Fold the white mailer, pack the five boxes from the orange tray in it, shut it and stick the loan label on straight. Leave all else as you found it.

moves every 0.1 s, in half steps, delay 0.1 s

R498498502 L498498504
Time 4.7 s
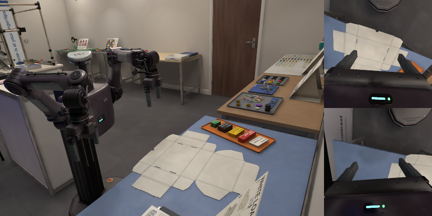C522 R420617428500600500533500594110e352551462 L483599507500600500533500594110e426547577

R498496502 L498496504
R498490504e504492498 L498492502e504496496
R500482504e504484498 L498484502e504486496
R500474502e504474496 L498474504e504478496
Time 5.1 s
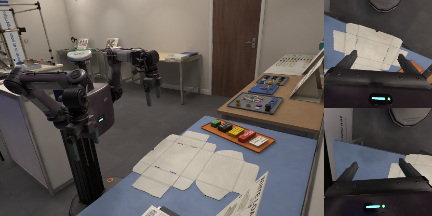C522 R419615428500600500533500594110e352550462 L483598507500600500533500594110e426547577

R498468502e504468496 L500468504e504470496
R498460502e504462498 L498460502e504464494
R498454504e506458500 L498454502e502462494
R498446504e508454504 L498448502e502462494
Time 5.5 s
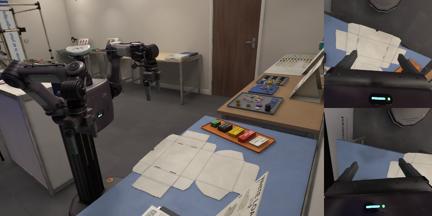C522 R420607428500600500533500594110e352543462 L483590507500600500533500594110e426540577

R498446502e508454504 L498448504e502462494
R500454502e506458500 L498456504e502462494
R500460504e504460496 L498460504e504462496
R498460504e504460496 L498460502e504462496
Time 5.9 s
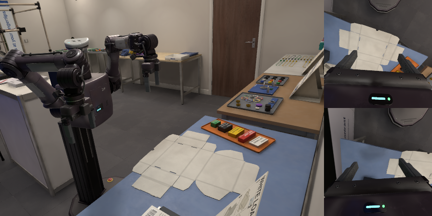C522 R420597428500600500533500594110e352533463 L483579507500600500533500594110e426530577

R498458502e504460498 L500458504e504462496
R498458502e504460498 L498458504e504464494
R498460504e504460498 L498460504e504464494
R498458504e504460498 L498458504e504464496
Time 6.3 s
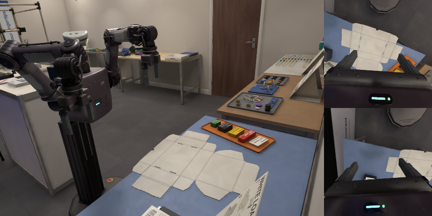C522 R419588428500600500533500594110e352524463 L483570507500600500533500594110e426521577

R500458502e506460498 L498460504e504464496
R500460504e506460498 L498460504e504464496
R498458504e504460498 L498458502e504464494
R498458504e504460498 L498458502e504464494
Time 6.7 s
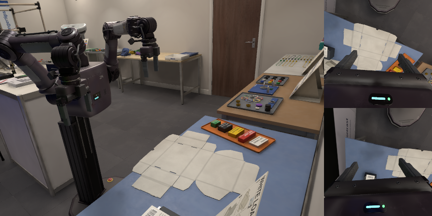C522 R420579428500600500533500594110e352515463 L483561507500600500533500594110e426512577

R498460502e504460496 L498462504e504464496
R498458502e506460498 L498460504e504464496
R498458504e506460498 L498458504e504464494
R498458504e504460498 L500458504e504464494
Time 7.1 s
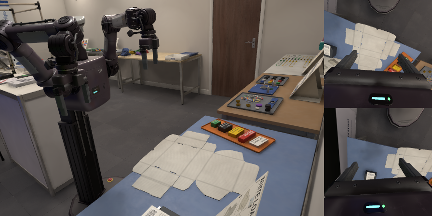C522 R420570428500600500533500594110e352506463 L483552507500600500533500594110e426503577

R498460504e504462496 L498460504e504464496
R500460502e506462498 L498460504e504464496
R500458502e506460498 L498460504e504464494
R498458504e504460498 L498460504e504464494
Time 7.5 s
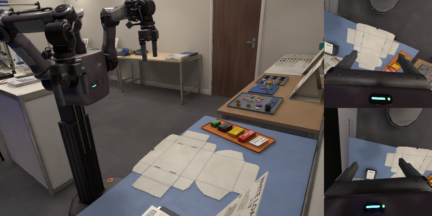C522 R420561428500600500533500594110e352497463 L483543507500600500533500594110e426494577

R498458504e504460498 L498458502e504464494
R498458504e506460498 L498458504e504464494
R498458504e506460498 L498460504e504464494
R498460504e504460498 L498460504e504464496
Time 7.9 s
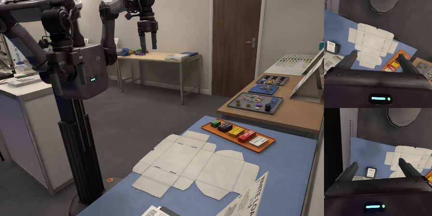C522 R420552428500600500533500594110e352488463 L483534507500600500533500594110e426486577

R498460504e504460496 L498460504e504464496
R498460502e504462496 L498462504e504464494
R498464502e504462494 L498466504e504464496
R498472504e502466490 L498472504e506464496
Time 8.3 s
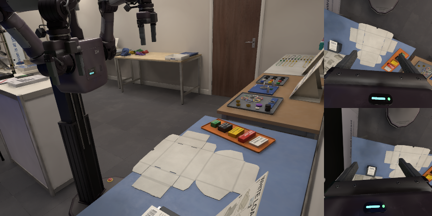C522 R420543428500600500533500594110e352479463 L483526507500600500533500594110e426477577

R498480504e502476492 L498480504e504476496
R498488504e504488498 L498488504e504492494
R498494504
hold
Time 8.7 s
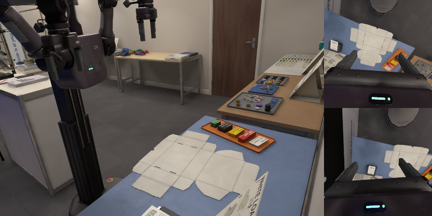C522 R419540428500600500533500594110e351474462 L483523507500600500533500594110e426470577

hold
hold
B504500497
B512501492
B522502485
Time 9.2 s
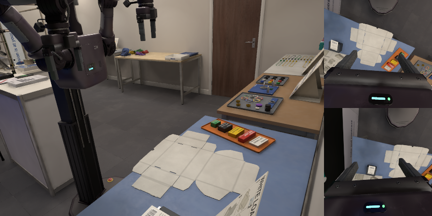C522 R419540428500600500533500594110e352474462 L483522507500600500533500594110e426471576

B531503479
B538504475
L506502500 B543504472
B545504470
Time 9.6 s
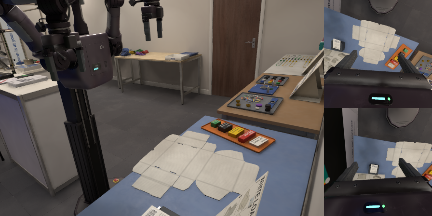C522 R424540422500600500539500592110e359474460 L492522497500600500539500592110e440471569

B544503470
R492496504 B541503472
B536503476
B529503480
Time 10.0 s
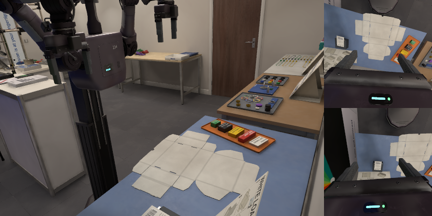C522 R431540411500600500547500588110e368474456 L505523480500600500547500588110e459471558

B521502486
B511501493
hold
hold
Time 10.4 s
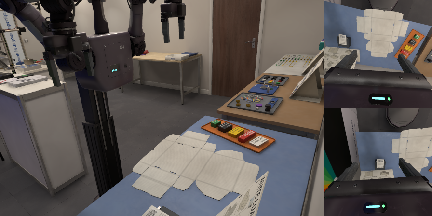C522 R434540406500600500551500586110e372474454 L511523471500600501551500586110e468470552

hold
hold
hold
hold
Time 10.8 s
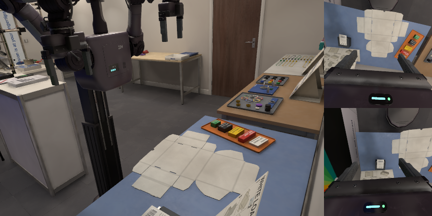C522 R432540407500600500551500586110e373474454 L509522472500600500551500586110e468471552

hold
hold
hold
hold
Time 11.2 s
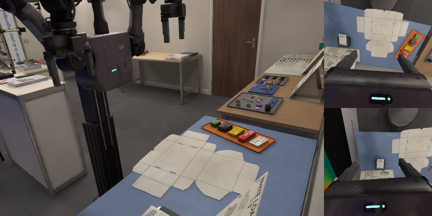C522 R433540406500600500551500586110e373474454 L511523472500600500551500586110e469471552

hold
R500500502500498498500
R500502500502494496500
R494504500504488494500
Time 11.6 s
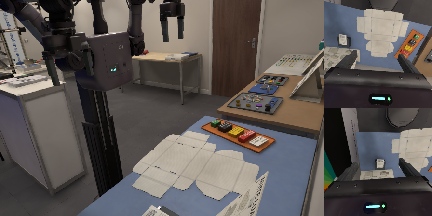C522 R433540407501600500551499586110e372474454 L511522472500600500551500586110e469471552

R490504502506482490500
R490506502506478484500
R492510502506474482500
R492514502506468480500
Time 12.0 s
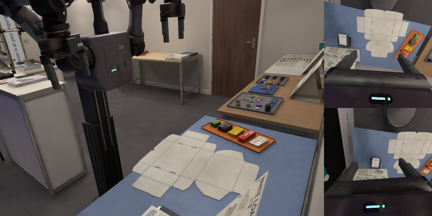C522 R432541406508600505539492592110e367477452 L511523472500600500551500586110e468471552

R496516502506462476500
R500518506506458470500
R506520510504454466500 L500500504
R510522514502448462500
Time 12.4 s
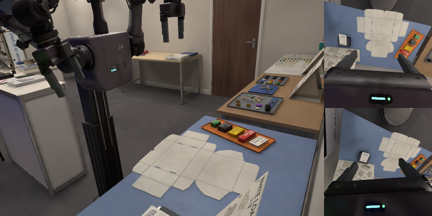C522 R431545406524596515509482598110e358485449 L511523472500600500551500586110e469471552

R518524518500444458500
R528524522497440454500
R536524528493438448500e472572468
R546522533491436444500e478582460
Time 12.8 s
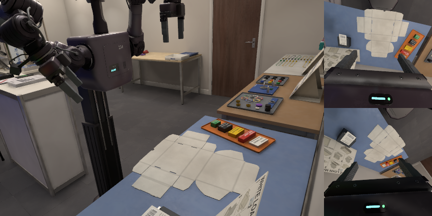C522 R435551409544585530461487591110e349497445 L510523472500600500551500586110e469471552

R556524535487436440500e493588454
R566532533485440440500e509586450
R576542527485452446500e525584448
R580554517488466458500e541584444
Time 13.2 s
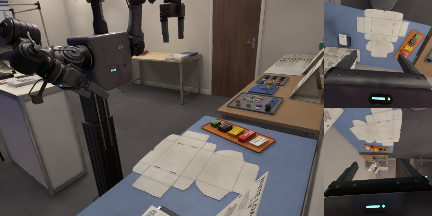C522 R447557416559564549424522562110e347516435 L510523472500600500551500586110e469471552

R580568511490476474500e557576443
R582586509492486488500e569568447
R580600511494492498500
R576606515492492506500
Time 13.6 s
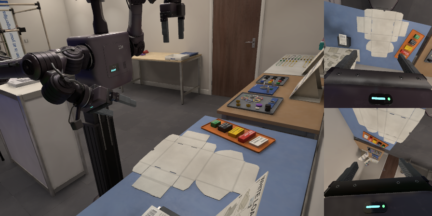C522 R466573418561555558421543543110e358533423 L511523472500600500551500586110e469471552

R572612523490492512500e590552465
R568610531486490514500e592538471
R562604537482486514500e594532479
R556602541478482516500e598528487
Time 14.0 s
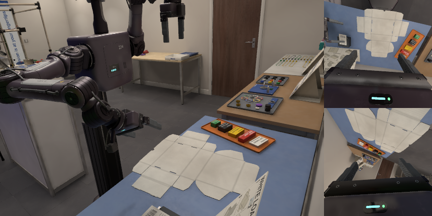C522 R483597422552563558415540533110e378544416 L511523472500600500551500586110e469470552

R550594541474482516500e596522493
R542586538472480516500e596516499
R534578532472478516500e596512505
R530568526470478514500e590504509
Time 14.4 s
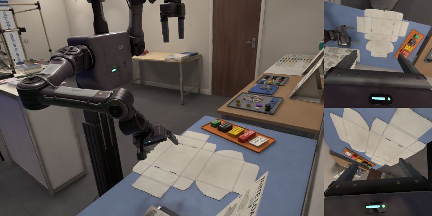C522 R494619431535578552407534512110e398549414 L511523472500600500551500586110e468470552

R526558522468478512500e584500513
R522548514468478512500e580496517
R518540508470478512500e574496521
R518532504472480510500e566494523
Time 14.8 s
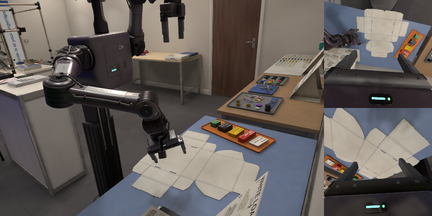C522 R501633435518591537404524488110e416549417 L511523472500600500551500586110e468470552

R518524500472482506500
R514518498474484506500
R512512498478486506500
R510508496482488504500
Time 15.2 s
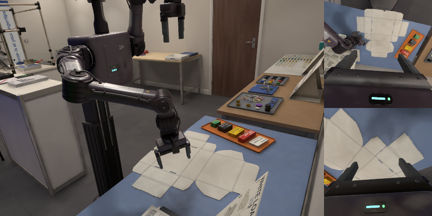C522 R505640435508598520406514470110e428548421 L511523472500600500551500586110e468470552

R508504496486490502500
R506502496488492502500
R504500500492496502500
hold
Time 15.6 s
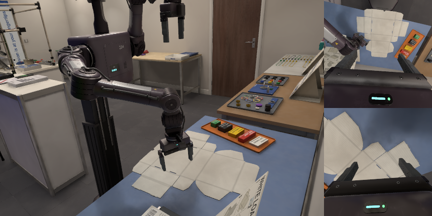C522 R507641433505599509408508461110e434547424 L511523472500600500551500586110e468470552

hold
hold
R498498502
hold
R498496504
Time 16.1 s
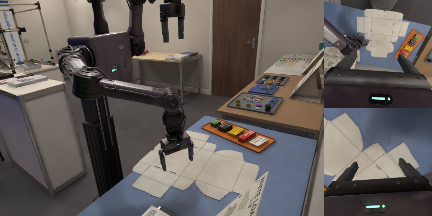C522 R507641433504600508408507461110e434547424 L511523472500600500551500586110e468470552

R498496506
hold
hold
R498498502500498500460 L500504506500496500460
R498498502500496500460 L510528514500478500460
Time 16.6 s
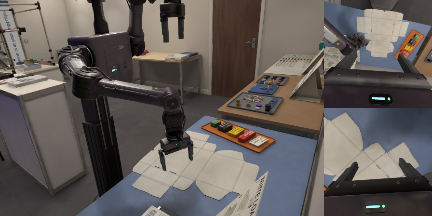C522 R507641433504600508408507461110e434547424 L511523472500600500551500586110e468470552

R498498504500492500460 L520554524500458500460
R498498504498488498500 L526568530502448500500
R500498502498488498500 L528574532502442500460
R498498502500488500460 L528580534502438498460
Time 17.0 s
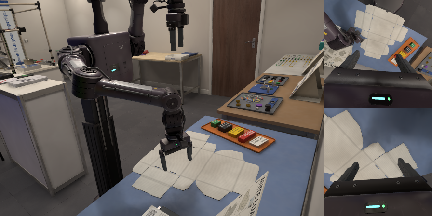C522 R507641433505600508411507455098e434547424 L515533476500600501526499597091e472470554

R498498504500488500467 L530586536502434498500
R498498502498486498500 L532590536502432500500
R498498502498486498500e506492502 L534592536502430500500e582538505
R498498502500486500500 L534594538502426500500e590548509
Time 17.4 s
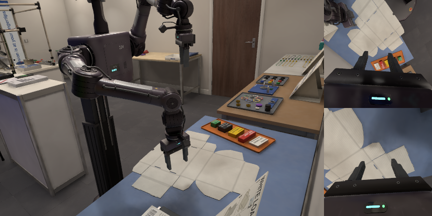C522 R507641433505600508416508447070e434546424 L521552483499600503475497597050e483473556

R498498504500486500500 L536598540502424500500e592558513
R498498504498486498500 L536600540502424500500e586564517
R498498502498484498500 L534598540500424502500e584572519
R496498502500484498500 L534598540500422502500e578578523
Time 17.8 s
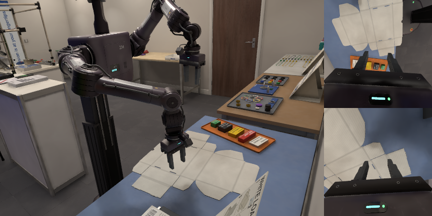C522 R507641433504600507422508438051e434545424 L530575491497600503426495567051e503485560

R496498504500484498500 L536600540500422502500
R496498504498484500500 L536600538500424500500
R498498502498486500500 L534598536500424500500
R498498502500486498500 L534596534500426502500
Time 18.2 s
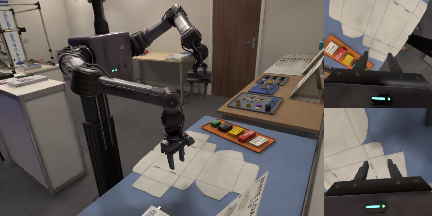C522 R506641433504600507431508428051e434544423 L538597499494600501401494513051e518501567

R496498502500486498500 L534592534500428502500
R496498502500486500500 L532590534498430500500
R496498502500488500500 L532586532498432500500
R496498502498488498500 L530580530498436500500
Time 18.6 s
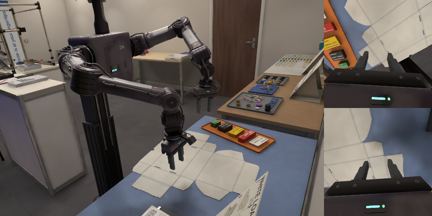C522 R506641433504600508439509421051e434543423 L546619506493600497409493458051e525517573

R498498502498488498500 L528576528498440500500
R498498502500490500500 L524570526498446500500
R498498502500490500500 L522560524498452500500
L512534514500472500500
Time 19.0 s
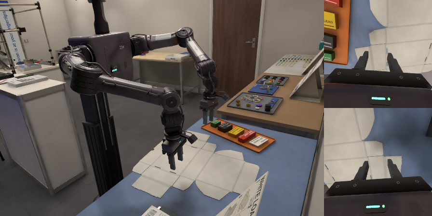C522 R506641434504600507446509416051e434543423 L552636512495600493438491422051e528530577

L502510506500492500500
hold
hold
hold
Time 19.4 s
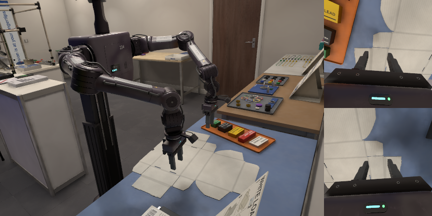C522 R506641434504600507449509415051e434543423 L554641514495600492449491415051e529533578

hold
L496496502
hold
hold
hold
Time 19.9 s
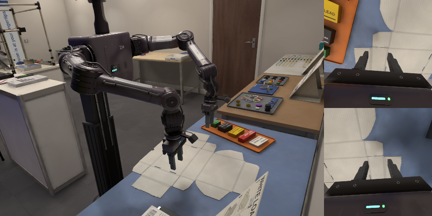C522 R506641434504600507448509415051e434543423 L554641514495600492448491415051e529533578

R500542500 L502542500
R502586498 L508588498
R504604498 L508604496
R504596498 L504594496
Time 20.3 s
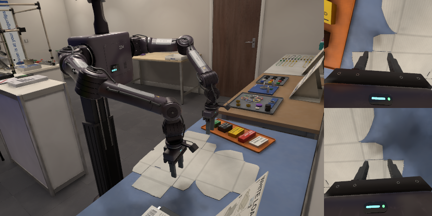C522 R507653433504600508448509415051e437548426 L555653514495600493449491415051e528539575

R500572502 L498572500
R496546504 L496548502
R496524504 L496526502
R496510502 L496512502
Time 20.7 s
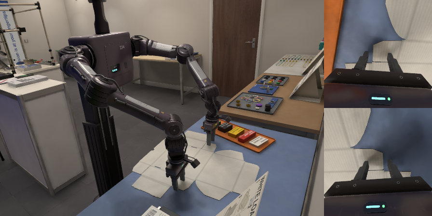C522 R507668433504600508448509415051e441557431 L555668513495600492448491415051e526551569

R498506502 L498506500
R500508502 L498506500
R498506502 L498506502
R498508502 L498506502
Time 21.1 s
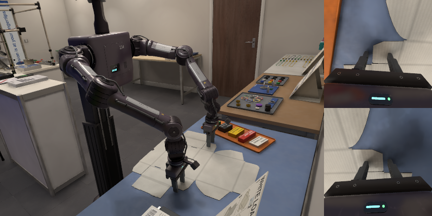C522 R507670433504600507448508415051e442559432 L555670513495600492448491415050e525552567

L498508502
hold
hold
R502504506 L496504496
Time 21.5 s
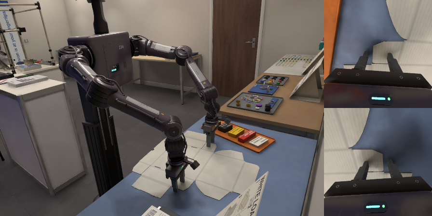C522 R507670433504600507448508415051e442559433 L555670513496600493448492415050e525553567

R504502512 L492502492
R508502516 L490500488
R510502520 L488502484
R510502522 L488502488
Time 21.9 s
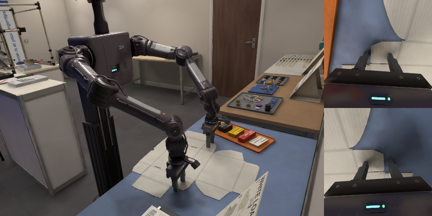C522 R508670434503600506448507415052e443559433 L555670511496600493449492415052e525553566

R508502520 L488502486
hold
R502500510 L492498494
R502490510 L492488494
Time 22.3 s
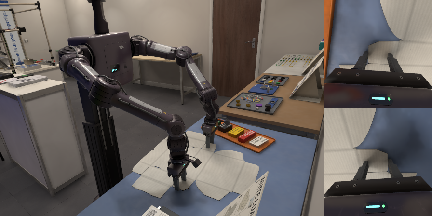C522 R509670436503600506448507415052e444559434 L554670510496600494449493415052e525553565

R502478512 L492478494
R504472512 L490472494
R504472514 L490472492
R504474514 L490474490
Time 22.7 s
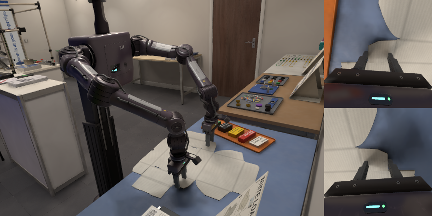C522 R509666436504600506448507415052e443557433 L554666510496600493449492415052e526551567

R504478512 L490478492
R498490502 L498490502
R490504492 L506504512
R486520486 L508520518
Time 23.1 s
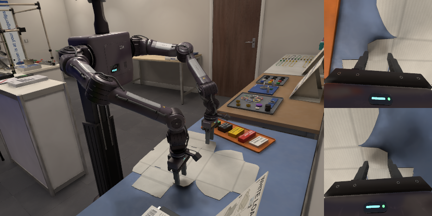C522 R509663436504600507449508415051e442555431 L553663510496600493448491415051e526548568

R488530486 L506530516
R494528496 L502528508
R500518506 L496518498
R502508512 L492508492
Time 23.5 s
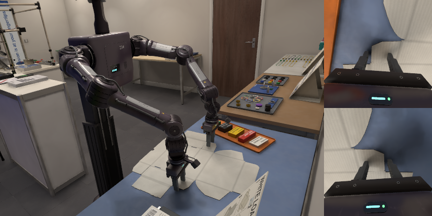C522 R508669434504600508448509415051e442558432 L555669512495600492448491415051e526552568

R506498514 L488500490
R506490514 L488488488
R506478512 L492476492
R508466516e508480500 L490468488
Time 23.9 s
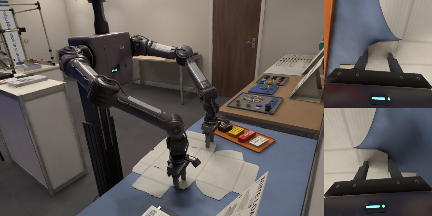C522 R509669436504600507448508415052e443559433 L554668510496600493449492415052e525552566

R508462520 L486464484
R510462526 L484462480
R514464530 L482464474
R520472536 L476472468
